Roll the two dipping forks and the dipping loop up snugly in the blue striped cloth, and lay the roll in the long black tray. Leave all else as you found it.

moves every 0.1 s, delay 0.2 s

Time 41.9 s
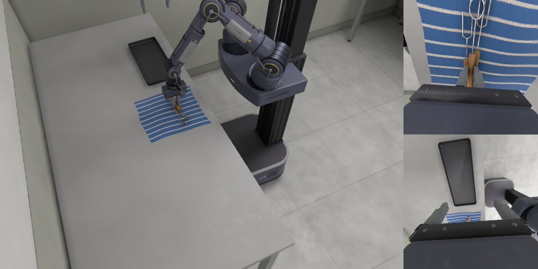C551 R440716619500600499593500537110e512643648 L462792529500600500409500459017e507670544

hold
hold
R511514485500500500491 L502482500
R520528470500500500483 L503466499500501500500
R524535463 L507467497500508500500
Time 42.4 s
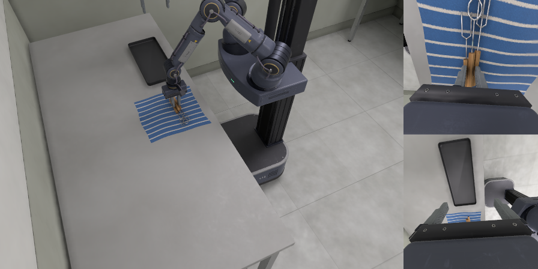C551 R440717619500600499593500537110e512643648 L462791529500600500409500459020e507670544

R524535463500500500475 L511480495500516500503e513484495
R523534464 L512491495500526500500
R524535464500500500478 L511495496500534500500
R523534464 L511498496500537500500
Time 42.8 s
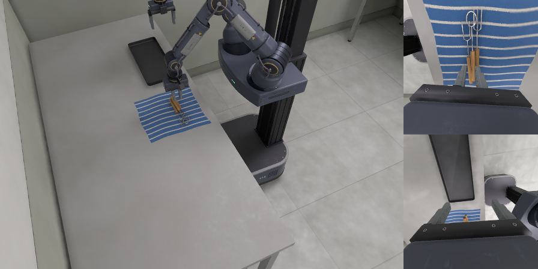C551 R449732604500600500593500537091e509644647 L465780528500600500403500475020e513662544

R524535463500500500491 L513500495500538500500
R523534464 L514501494500537500500
R523535464500500500492 L514501495500537500503
R523535464 L514502495500537500500
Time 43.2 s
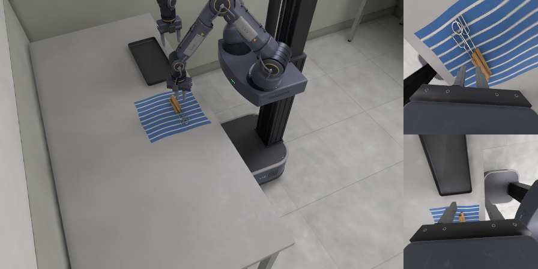C551 R459747589500600500593500537068e499647644 L470780526500600500404500528023e516658536

R523534464499500501491 L514502495500537500500
R523534465 L515502494500537500500
R524535464499499500492e469521462 L516502494500538500500
R524535464 L515502494500538500500
